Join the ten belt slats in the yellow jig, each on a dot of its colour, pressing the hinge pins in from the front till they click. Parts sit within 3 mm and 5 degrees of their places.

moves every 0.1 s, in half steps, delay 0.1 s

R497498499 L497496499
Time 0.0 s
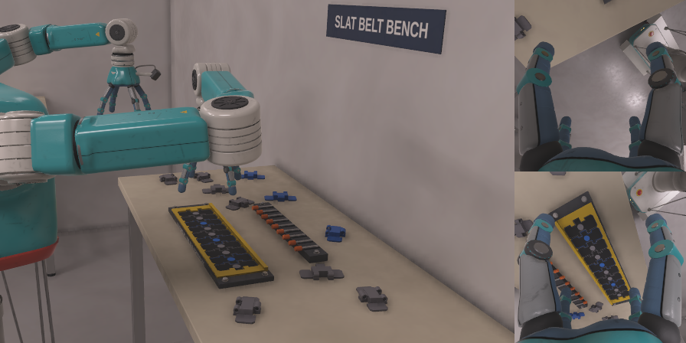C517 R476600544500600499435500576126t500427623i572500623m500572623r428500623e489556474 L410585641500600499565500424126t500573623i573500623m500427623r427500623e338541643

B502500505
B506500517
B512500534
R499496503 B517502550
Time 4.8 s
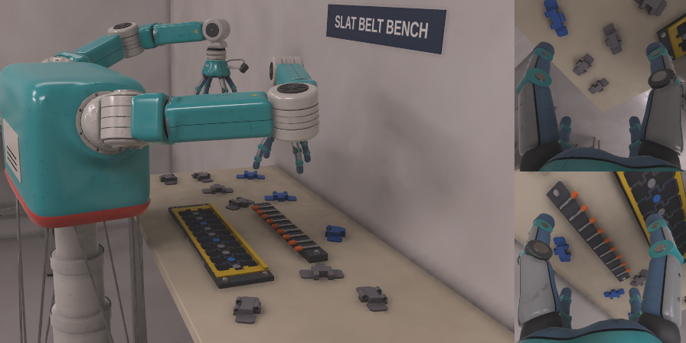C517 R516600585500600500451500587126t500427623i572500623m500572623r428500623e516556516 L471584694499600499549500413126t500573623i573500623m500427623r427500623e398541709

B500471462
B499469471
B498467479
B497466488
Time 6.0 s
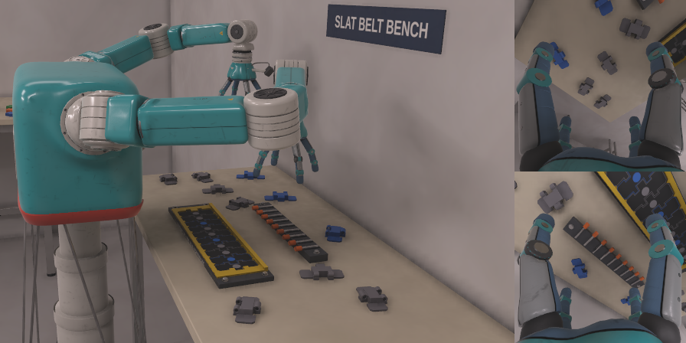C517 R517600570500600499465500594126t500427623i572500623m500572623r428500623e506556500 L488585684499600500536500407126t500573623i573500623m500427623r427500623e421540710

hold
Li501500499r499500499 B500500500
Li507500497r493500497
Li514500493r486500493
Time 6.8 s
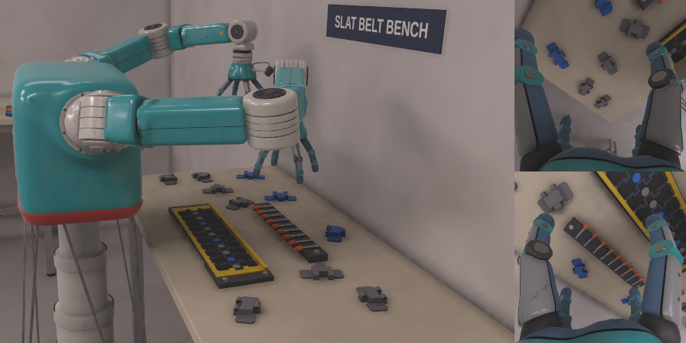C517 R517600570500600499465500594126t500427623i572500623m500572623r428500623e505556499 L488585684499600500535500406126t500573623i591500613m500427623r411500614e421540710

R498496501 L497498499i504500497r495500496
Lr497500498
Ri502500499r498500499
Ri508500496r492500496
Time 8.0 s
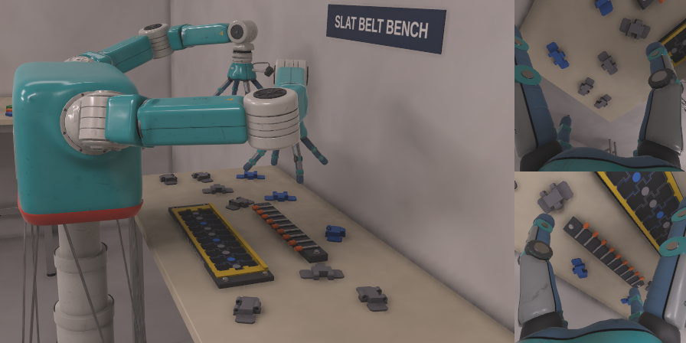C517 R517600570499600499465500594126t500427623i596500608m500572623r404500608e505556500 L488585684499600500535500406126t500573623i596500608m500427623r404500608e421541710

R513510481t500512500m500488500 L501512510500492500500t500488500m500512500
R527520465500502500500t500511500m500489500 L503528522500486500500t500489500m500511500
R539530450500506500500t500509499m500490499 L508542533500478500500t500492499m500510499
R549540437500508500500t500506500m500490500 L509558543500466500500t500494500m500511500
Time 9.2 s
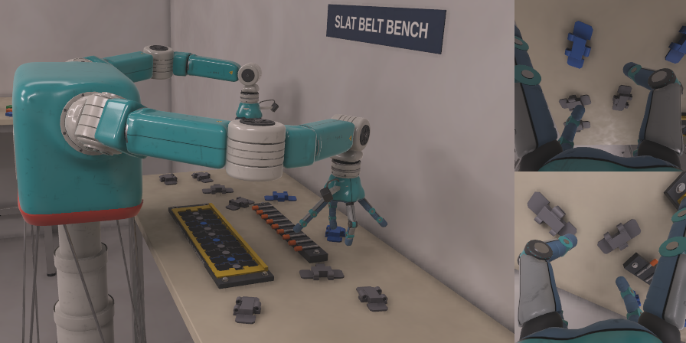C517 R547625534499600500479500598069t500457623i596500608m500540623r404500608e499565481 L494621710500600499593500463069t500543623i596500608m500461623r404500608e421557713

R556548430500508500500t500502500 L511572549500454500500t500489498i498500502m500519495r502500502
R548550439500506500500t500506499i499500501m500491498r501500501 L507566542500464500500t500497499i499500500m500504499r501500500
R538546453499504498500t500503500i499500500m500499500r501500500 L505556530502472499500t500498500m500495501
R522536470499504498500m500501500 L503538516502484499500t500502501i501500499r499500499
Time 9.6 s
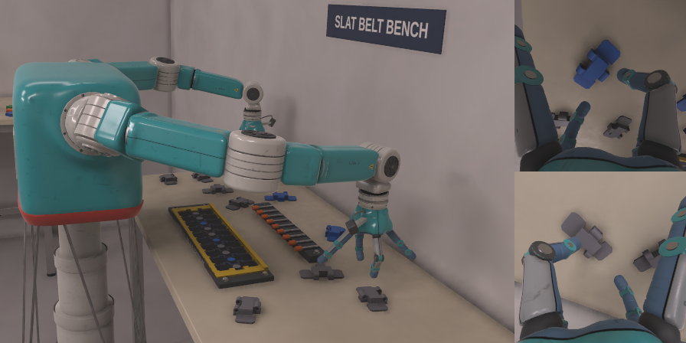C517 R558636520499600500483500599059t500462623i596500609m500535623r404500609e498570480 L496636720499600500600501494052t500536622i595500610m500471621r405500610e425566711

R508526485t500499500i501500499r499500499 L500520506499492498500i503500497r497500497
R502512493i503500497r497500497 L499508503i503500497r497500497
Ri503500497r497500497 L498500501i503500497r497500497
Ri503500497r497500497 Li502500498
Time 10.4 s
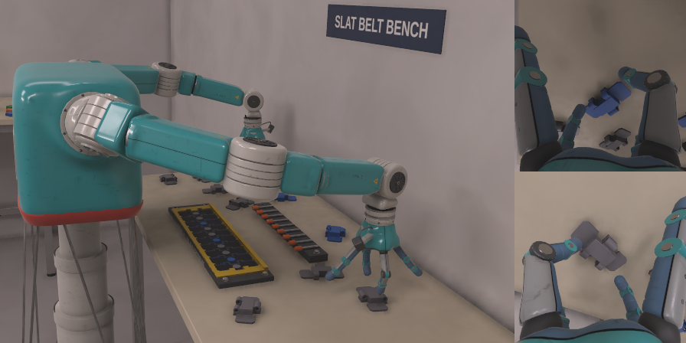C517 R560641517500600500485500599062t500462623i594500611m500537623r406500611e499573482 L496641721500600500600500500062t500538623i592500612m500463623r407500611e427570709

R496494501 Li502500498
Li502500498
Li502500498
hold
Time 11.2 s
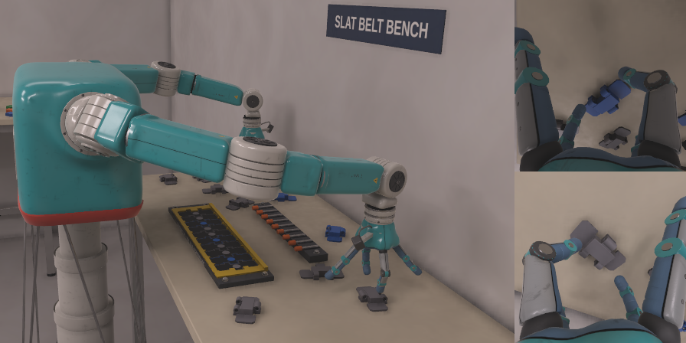C517 R560640517500600500485500599062t500462623i594500611m500537623r406500611e499573481 L495641720500600500600500499062t500538623i591500613m500463623r406500611e426569710

L465508448i503500497
L470510457i503500497
L482512474i503500497
L490508488
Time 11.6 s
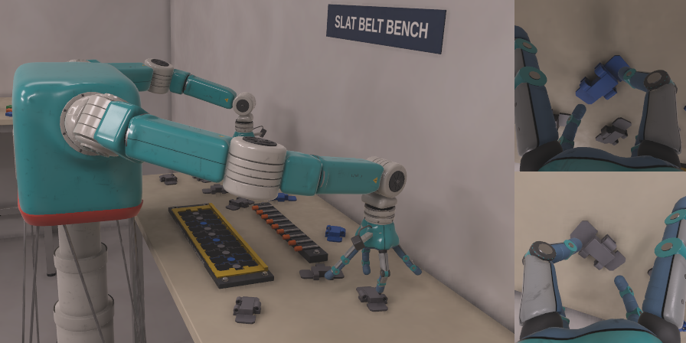C517 R560640517500600500485500599062t500462623i594500611m500537623r406500611e499573481 L489643711500600500600500499062t500538623i593500612m500463623r406500611e420568714

hold
hold
hold
L502512499500502500500t500495500m500505500
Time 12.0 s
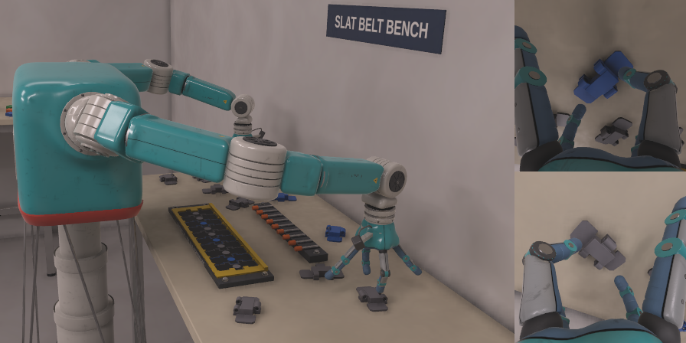C517 R560640517500600500485500599062t500462623i594500611m500537623r406500611e499573481 L488644710500600500600500500062t500538623i593500612m500463623r406500611e419568715

L504524499
L502524499t500495500m500505500
L498514501t500495500m500505500
L497506499t500495500m500505500
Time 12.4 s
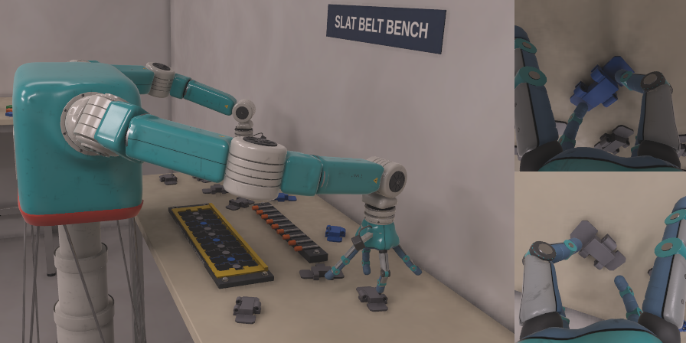C517 R560640517500600500485500599062t500462623i594500611m500537623r406500611e498573481 L489648710500600500600500499052t500532623i593500611m500467623r406500611e420571714

Lt500495500m500505500
Lt500495500m500505500r497500498
Lt500495500m500505500
Lt500495498m500507498
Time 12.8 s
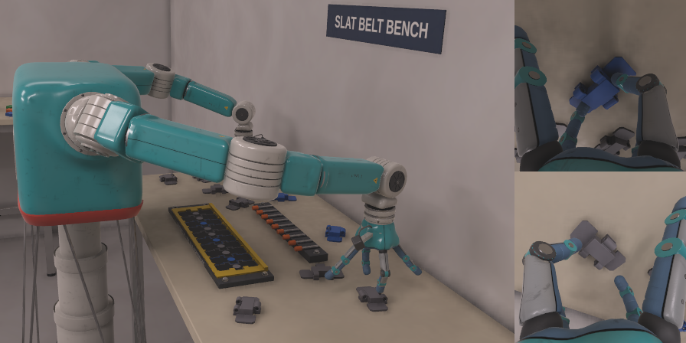C517 R560640517500600500485500599062t500462623i594500611m500537623r406500611e499573481 L489649710500600500600500499042t500527624i593500611m500472623r405500610e421571713

Lt500485493i501500499m500522490r501500501
Lt500476487i498500501m500534480r505500504
L498496501t500474485i496500503m500537476
L497486499t500474485i496500503m500537476r505500504e498484501
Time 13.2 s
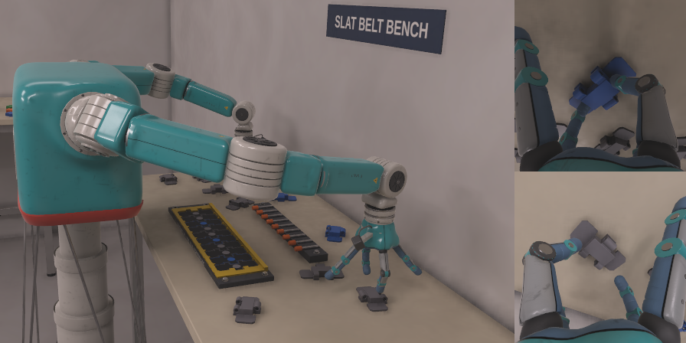C517 R560640517500600500485500599062t500462623i594500611m500537623r406500611e499573481 L489649710500600500600500499038t500525622i590500614m500473622r407500611e421571713

L497472497i497500502m500537477r505500504e497478503
L495454483r505500504
L489446466500498500500r506500504
L485448440500494500500
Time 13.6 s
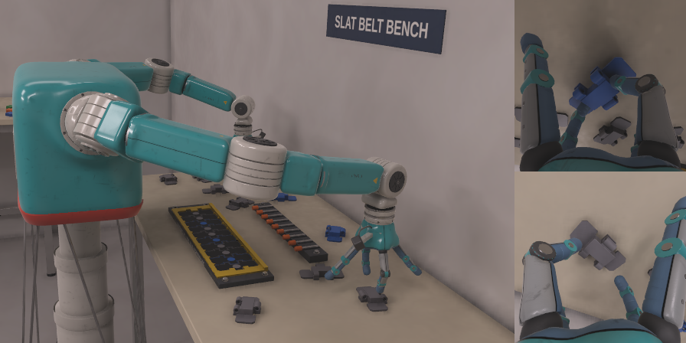C517 R560640517500600500485500599062t500462623i594500611m500537623r406500611e499573481 L489643708500600500600500499037t500524622i583500619m500473622r412500616e420568714

L480464414501492502500t500475486i502500499r504500502
L475480399501490502500r504500502
L474490395500490500500r505500503
L474498395500490500500
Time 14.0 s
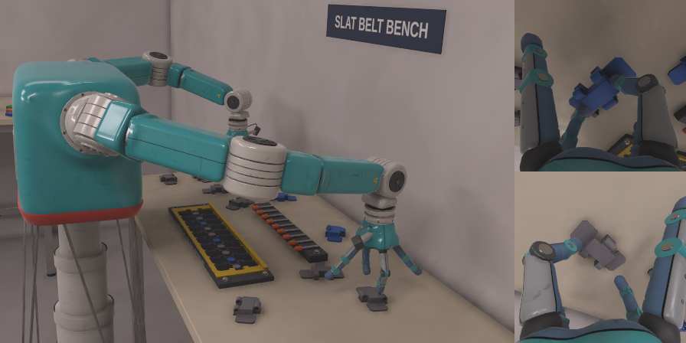C517 R560640517500600500485500599062t500462623i594500611m500537623r406500611e499573481 L484636690500600500600500505037t500524622i584500618m500473622r418500619e419562715

L474498395500488500500r504500502
L476498394500486500500
L476498394500486500500
L474498395498488501500
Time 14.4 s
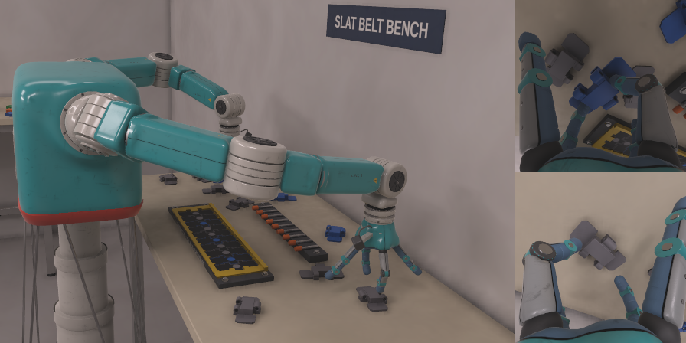C517 R560640517500600500485500599062t500462623i594500611m500537623r406500611e499573481 L479636667500600500599500514037t500524622i585500618m500473622r423500621e424563712

L473498393498488501500r502500500
L476496394500488500500e551504455
L476496394500486500500e552504450
L474498395500486500500e552510444
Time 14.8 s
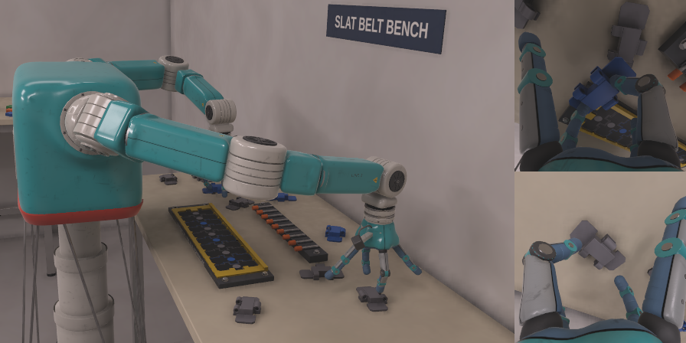C517 R560640517500600500485500599062t500462623i594500611m500537623r406500611e499573481 L474636645500600500597500523037t500524622i585500618m500473622r425500622e433564704

L473498393500488500500e552514438
L476498394499490498500e550514432
L476498396497490499500e546512431
L478504408500492500500
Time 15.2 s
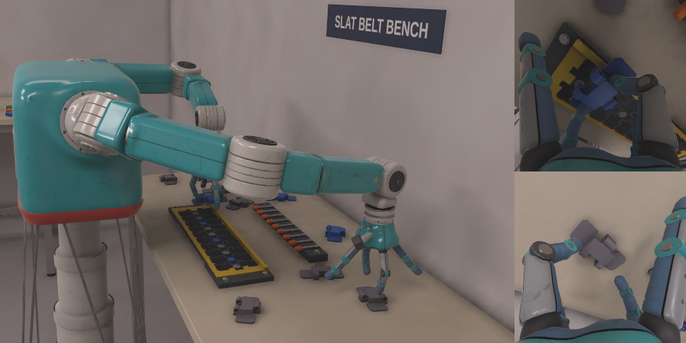C517 R560640517500600500485500599062t500462623i594500611m500537623r406500611e499572482 L469637622500600500595500531037t500524622i585500618m500473622r425500621e444566691

L481510424500494500500
L487516450500496500500
L492518475
hold
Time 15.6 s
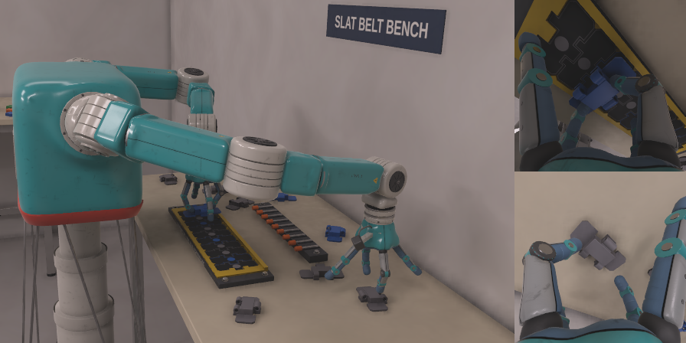C517 R560640517500600500485500599062t500462623i594500611m500537623r406500611e498573481 L465639608500600500594500535037t500524622i585500618m500473622r425500621e451570678

hold
L498498501
hold
hold
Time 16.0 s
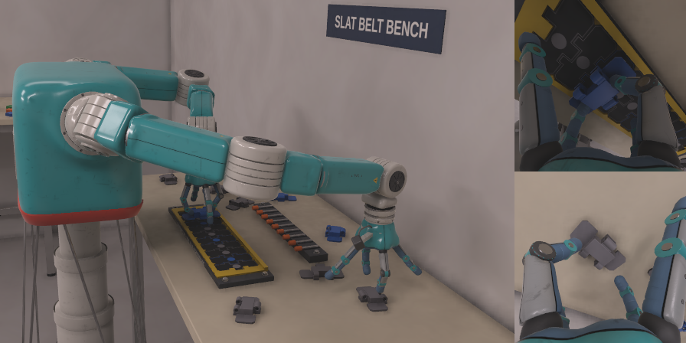C517 R560640517500600500485500599062t500462623i594500611m500537623r406500611e498573481 L465640607500600500594500535037t500524622i585500618m500473622r425500621e452571677

hold
L505506496
L509516495499500503500
L506518498
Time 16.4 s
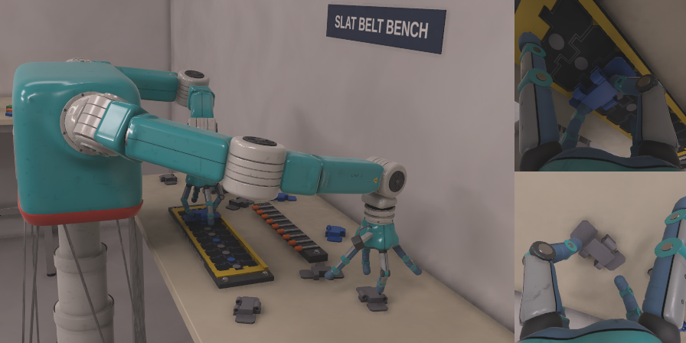C517 R560640517500600500485500599062t500462623i594500611m500537623r406500611e499573481 L466642607500600500594500535037t500524622i585500618m500473622r425500621e452571677

L503514501
L501508502
L498504501
L497500503
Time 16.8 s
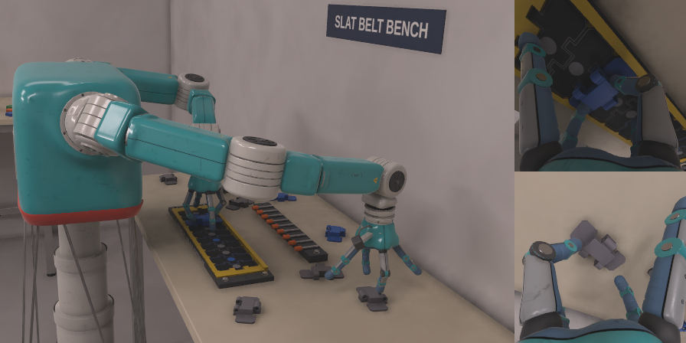C517 R560640517500600500485500599062t500462623i594500611m500537623r406500611e499573481 L467645607499600499594501535037t500524622i585500618m500473622r425500621e452574676

L496502508
L497504505
hold
L500502500
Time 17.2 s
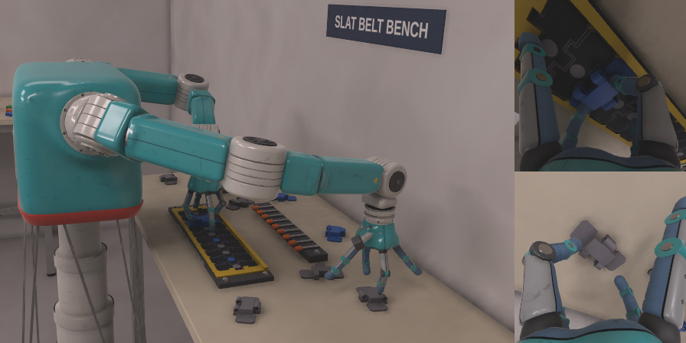C517 R560640517500600500485500599062t500462623i594500611m500537623r406500611e499573481 L466646608499600499594501535037t500524622i585500618m500473622r425500621e451574677

L501500497
hold
hold
hold
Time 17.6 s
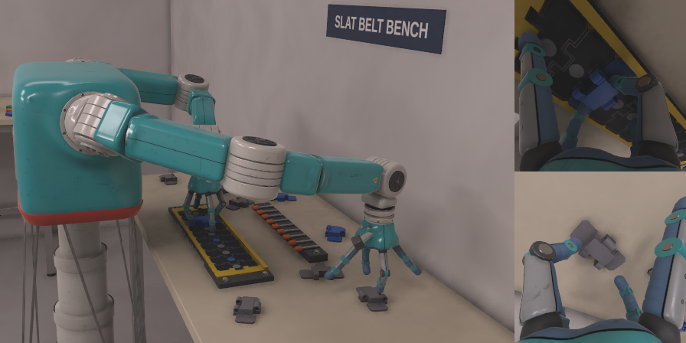C517 R560640517500600500485500599062t500462623i594500611m500537623r406500611e499573481 L467646608499600499594502535037t500524622i585500618m500473622r425500621e451574676

Lt500487494m500521491
L500498500t500499500m500501500
Lt500501500m500499500
L500496500t500502500m500498500
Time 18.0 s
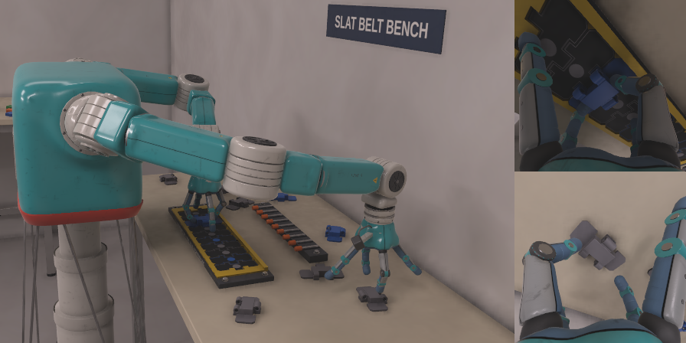C517 R560640517500600500485500599062t500462623i594500611m500537623r406500611e499573481 L467646608499600499594502535040t500525622i585500618m500472623r425500621e451574676

Lt500503500m500497500
L499496498t500509500i503500498m500493500r494500497
L499494498t500510500i505500496m500491500r490500495
L497492499m500494500r485500492
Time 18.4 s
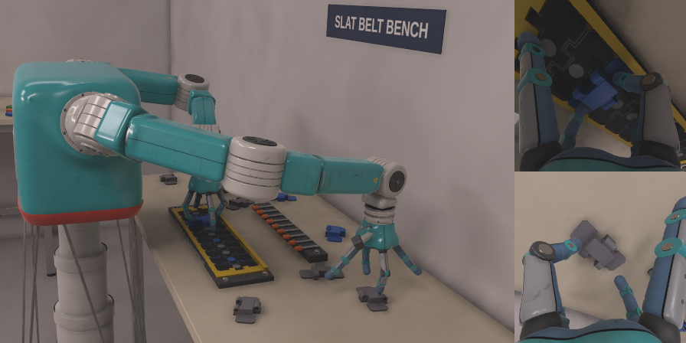C517 R560640517500600500485500599062t500462623i594500611m500537623r406500611e499573481 L467645608499600499594501535051t500532622i586500617m500467623r422500620e451574676

L498490501
L498488501t500502500i509500493r489500492
L498482501t500501501i510500492
L501474504500498500500i508500493r495500496
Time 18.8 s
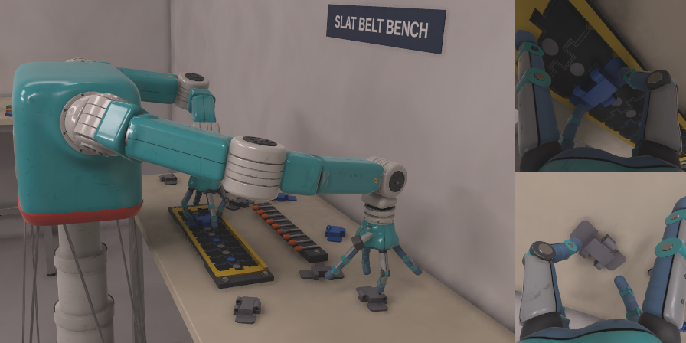C517 R560640517500600500485500599062t500462623i594500611m500537623r406500611e498573481 L467644608499600499594501535061t500537622i590500614m500462623r407500612e451573677

L508464520500494500500i503500497
L519462542499488498500i502500498
L533472567499480498500
L542484588502472499500
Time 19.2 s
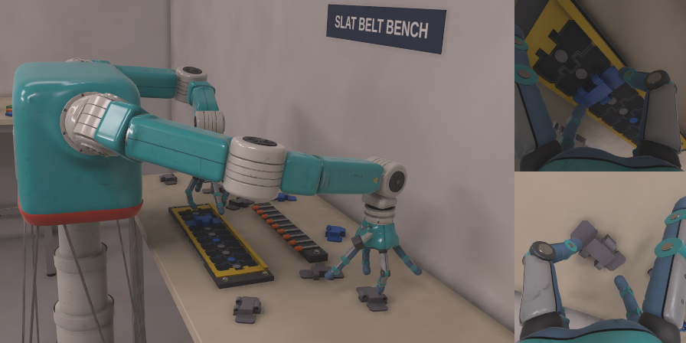C517 R560640517500600500485500599062t500462623i594500611m500537623r406500611e498573481 L470637614500600499591501541062t500538623i595500609m500462623r404500609e450569681

L547492597502466499500
L547496598500464500500
L547498598500464500500
L546502595500468500500
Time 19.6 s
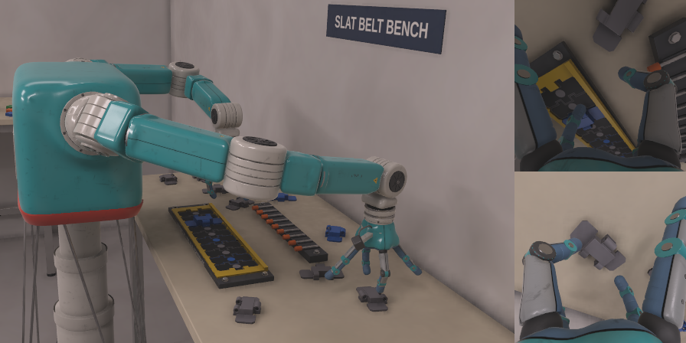C517 R560640517500600500485500599062t500462623i594500611m500537623r406500611e498573481 L481636635499600499578501562062t500538623i596500609m500462623r404500609e443567693

L540514582501474497500
L530526564501480497500
L518530536502488499500
L507524515500494500500
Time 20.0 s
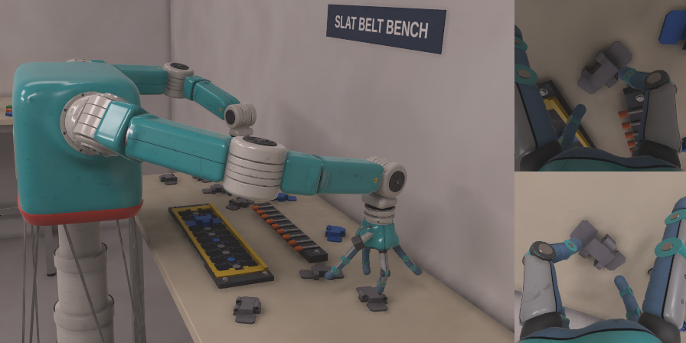C517 R560640517500600500485500599062t500462623i594500611m500537623r406500611e498573481 L489640651500600500566500575062t500538623i596500609m500462623r404500609e438569699

L501514502
hold
hold
hold
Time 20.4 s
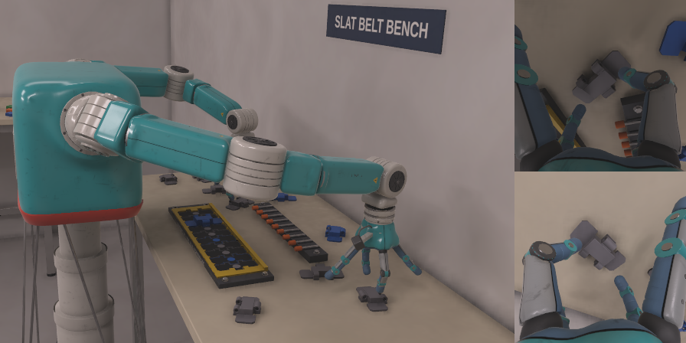C517 R560640517500600500485500599062t500462623i594500611m500537623r406500611e498573481 L489643652500600500565500576062t500538623i596500609m500462623r404500609e437571699

L498512501500498500500t500495500m500505500
L496526501
L496526501t500495500
L498514501t500494500m500504500
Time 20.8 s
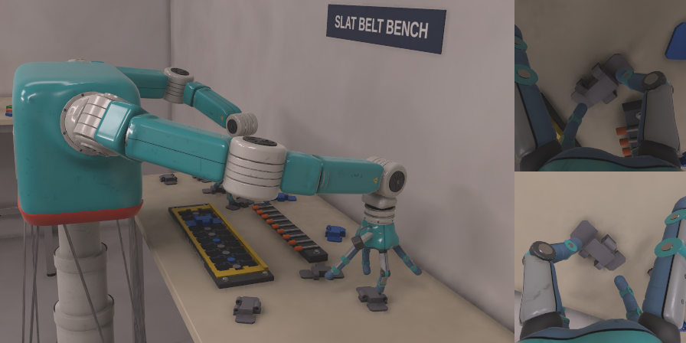C517 R560640517500600500485500599062t500462623i594500611m500537623r406500611e498573481 L489647652500600500564500577054t500533623i596500609m500466623r404500609e437572699

L499506498t500494500m500504500
Lt500494500m500504500
Lt500494500m500504500
Lt500494500m500504501
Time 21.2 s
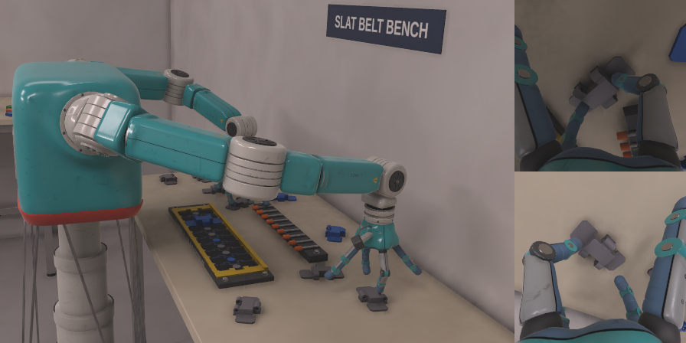C517 R560640517500600500485500599062t500462623i594500611m500537623r406500611e498573481 L489649652500600499564500577043t500527623i596500609m500470623r403500608e437574699

Lt500498499m500501500
Lt500489495i498500502m500517494r502500502
Lt500480489i495500504m500531484r505500504
L497498499t500473484m500538476r507500506
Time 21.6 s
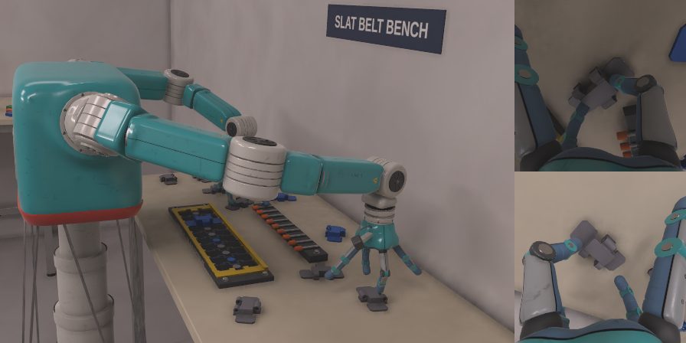C517 R560640517500600500485500599062t500462623i594500611m500537623r406500611e498573481 L489649652500600499564500577039t500524623i595500609m500471623r403500608e437574699

L497488499t500474485i495500504r506500505
L496478499t500474485i495500504m500538477
L489460491503504501500i495500504r505500504
L481446479502508499500i494500504r505500504
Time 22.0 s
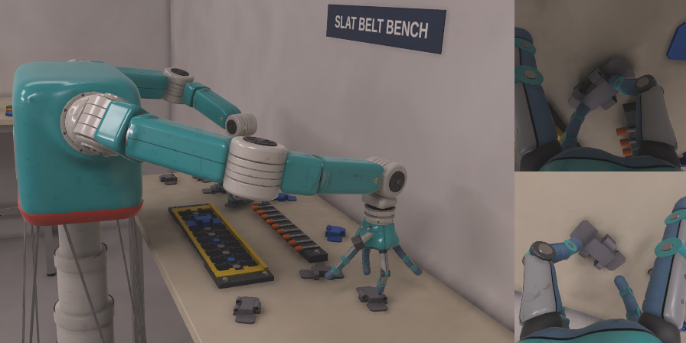C517 R560640517500600500485500599062t500462623i594500611m500537623r406500611e498573481 L489646652500600500564500577037t500523622i589500614m500472622r408500612e437573699

L465450461500518500500i494500504r505500504e503466501
L449462443501526502500i495500503r506500504
L437476432501532502500i495500503
L433488425500536500500
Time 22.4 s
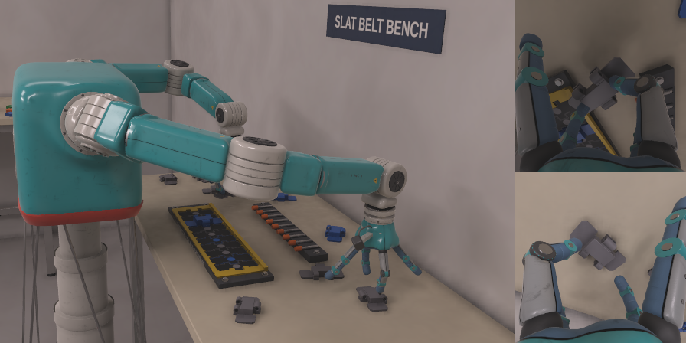C517 R560640517500600500485500599062t500462623i594500611m500537623r406500611e498573481 L480637642500600500575500566037t500523622i583500619m500472622r414500617e438566699

L430494423500538500500i497500502r504500502
L433498426500536500500r504500503
L442506434500530500500r505500502
L452512446500524500500i500500499r503500501
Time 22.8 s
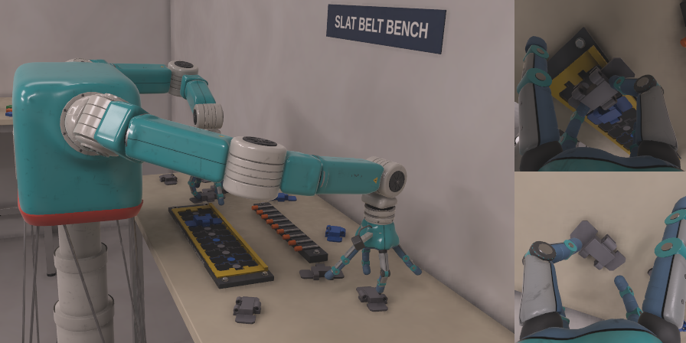C517 R560640517500600500485500599062t500462623i594500611m500537623r406500611e498573481 L466636627500600500590500544037t500523622i580500621m500472622r418500619e442567694

L468516466501514502500i501500499r500500499
L485516484501506502500i500500499r503500501
L494510495i497500501
hold
